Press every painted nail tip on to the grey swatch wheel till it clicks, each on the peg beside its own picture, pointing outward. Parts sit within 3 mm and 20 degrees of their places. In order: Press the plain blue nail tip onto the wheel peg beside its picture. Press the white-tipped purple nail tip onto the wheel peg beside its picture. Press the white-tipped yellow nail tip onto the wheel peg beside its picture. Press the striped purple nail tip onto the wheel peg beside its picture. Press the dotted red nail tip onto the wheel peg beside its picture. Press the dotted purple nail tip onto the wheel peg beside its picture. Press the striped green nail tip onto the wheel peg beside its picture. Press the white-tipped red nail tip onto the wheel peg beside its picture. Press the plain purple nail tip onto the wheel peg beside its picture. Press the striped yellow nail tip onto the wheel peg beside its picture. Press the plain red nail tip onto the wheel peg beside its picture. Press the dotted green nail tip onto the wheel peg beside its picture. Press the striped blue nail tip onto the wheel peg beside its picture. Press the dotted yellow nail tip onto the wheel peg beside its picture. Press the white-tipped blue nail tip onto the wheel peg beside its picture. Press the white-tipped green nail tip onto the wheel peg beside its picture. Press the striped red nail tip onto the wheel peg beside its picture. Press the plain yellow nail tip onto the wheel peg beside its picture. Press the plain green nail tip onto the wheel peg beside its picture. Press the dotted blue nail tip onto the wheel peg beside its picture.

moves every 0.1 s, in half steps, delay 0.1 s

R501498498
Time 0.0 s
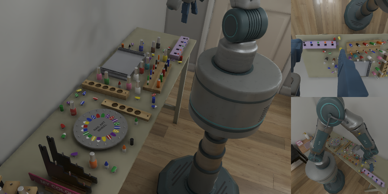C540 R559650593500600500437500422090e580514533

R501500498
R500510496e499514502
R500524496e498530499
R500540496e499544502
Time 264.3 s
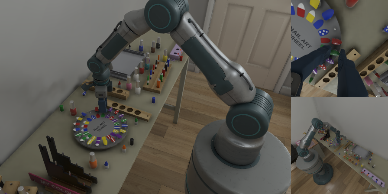C540 R460707477500600509494491599025e519574439

R503518497
R503516497
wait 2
R503506499
R502500501500500500510
R502498501500500500509
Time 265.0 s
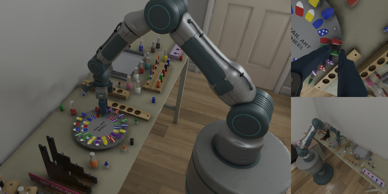C540 R460708477499600509494491599025e519575440

hold
hold
hold
hold
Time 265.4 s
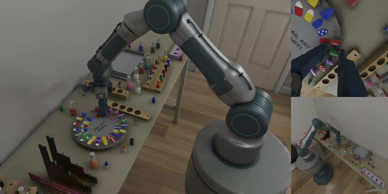C540 R460708477500600509494491599035e519575440

hold
hold
hold
hold
R502492501
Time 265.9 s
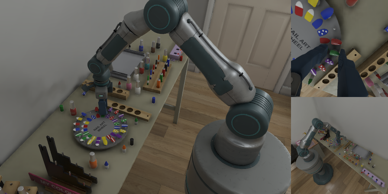C540 R460708477499600509494491599034e519574440

R503486503
R503480503
R499478506
R483476523499506502500
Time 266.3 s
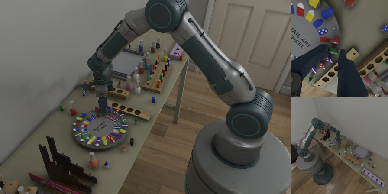C540 R460705478499600509494491599034e520573440

R462478544500512504500
R445486567502518505500
R436496578501520507500
R433506584501522507500
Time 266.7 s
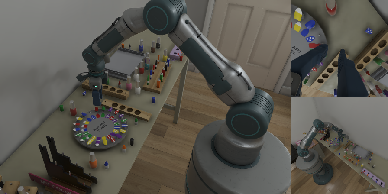C540 R450702490497600509505491599034e517580445

R434514582501522507500
R436522578503522508500
R439526575502520510500
R454524558503514508500
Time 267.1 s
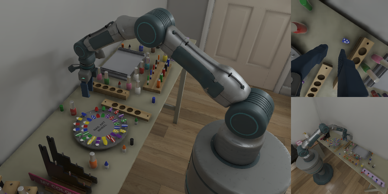C540 R438706505495599510519491598034e512593451

R470520537502510505500
R486510516
hold
hold
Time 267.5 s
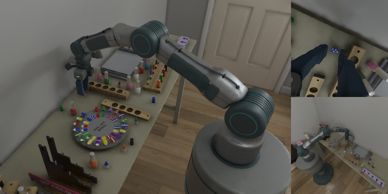C540 R432710512493599511526492596034e509606456

hold
hold
hold
R502504501500502500500
R502510505500504500500
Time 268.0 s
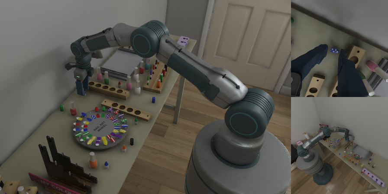C540 R432710512492599511526491596034e509606456

R502520505
R503522503
R503518497
R502508496
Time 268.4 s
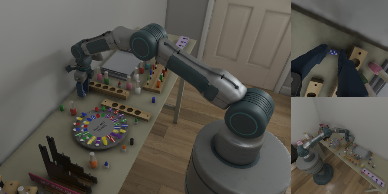C540 R432714513493599511527491596034e509609457

hold
hold
R503498499499500502466
hold
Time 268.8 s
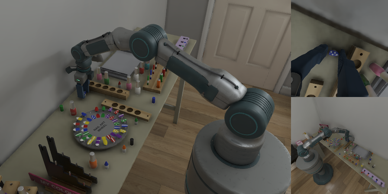C540 R432715512493599511527491596034e508610457

R503496499500500500500
R501496498
hold
hold
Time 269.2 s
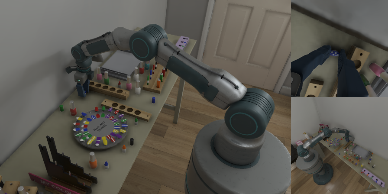C540 R432715512492599511527492596025e508610457

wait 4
R503496497
hold
R503496497
hold
hold
R510478474500484500500
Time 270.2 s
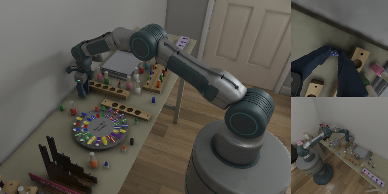C540 R432715512493599511527492596025e508609457

R518460447500466500500
R523448420500450500500
R526456409498444499500
R528464401496438498500
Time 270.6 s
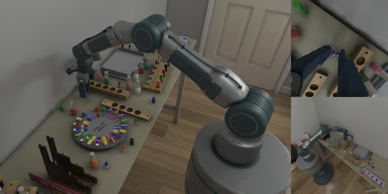C540 R435709503490599510507491599025e511597452

R529470399496438498500
R529478399498438499500
R529484403499440502500
R522494424499454502500
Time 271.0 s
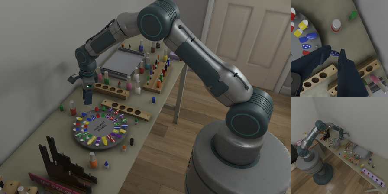C540 R440703483488599504464492593025e515581443

R515500452499470502500
R508504477498486499500
hold
hold
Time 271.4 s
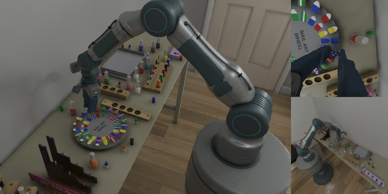C540 R443703471486599501442491581025e517576438

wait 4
R502498501
hold
hold
R502496501
R502498501
R500504500500506500500
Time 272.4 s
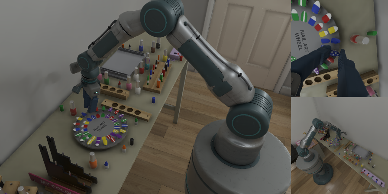C540 R443703471487599501442492581025e516576438

R501510498500510500500
R503512499500508500500
R503510499
R504510500
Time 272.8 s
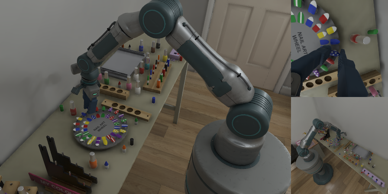C540 R443705471487599501446492584025e516578438

R503510499
R504512500
R503514497
R503512497
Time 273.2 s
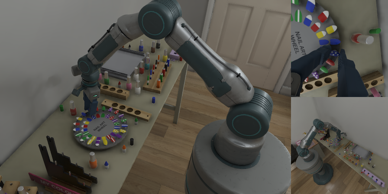C540 R443707471487599502446492584025e515579439

R503510497
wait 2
R503502499
R502498501500500500510
R502496501500500500509
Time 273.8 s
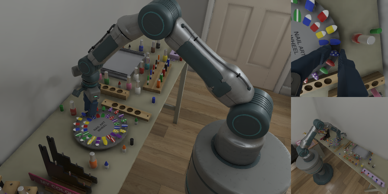C540 R443708471487599502446492584025e515579439

hold
hold
hold
hold
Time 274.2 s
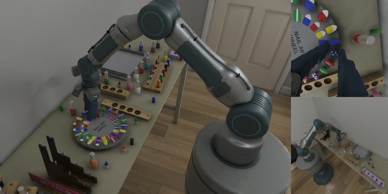C540 R443708472487599502446492584034e515579439

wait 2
R501492503
R500486504
R501478503
R504470500
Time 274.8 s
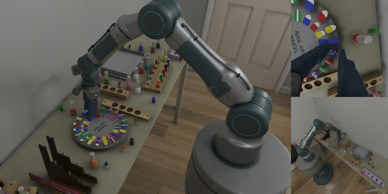C540 R443706472487599502446492584034e515579439

R517448492
R530428483500500496516
R545412474499500493500
R554408470498500490500
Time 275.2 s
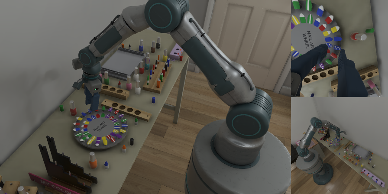C540 R447695470488599502446492584039e520572437

R559406468498500490500
R559408468498500490500
R561410467498500490500
R561416467499500488500
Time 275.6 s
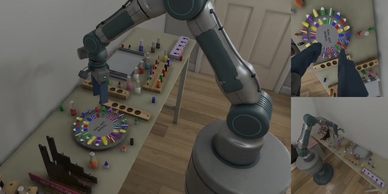C540 R458677464494600501446496584050e531559430

R551434471500500491500
R536454479499500493500
R520476489
hold
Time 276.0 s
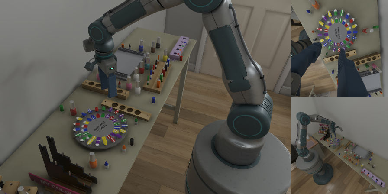C540 R467665458499600500446499584050e541551424

R503498499
hold
hold
hold
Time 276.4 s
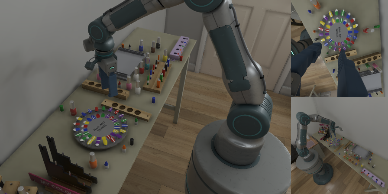C540 R467664458500600500446500584050e542550424

hold
hold
hold
hold
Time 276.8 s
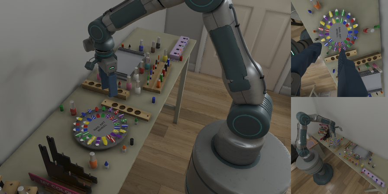C540 R467664458500600500446500584050e542550424

hold
hold
hold
hold
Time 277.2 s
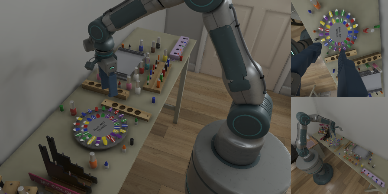C540 R467664458500600500446500584050e542550424

done
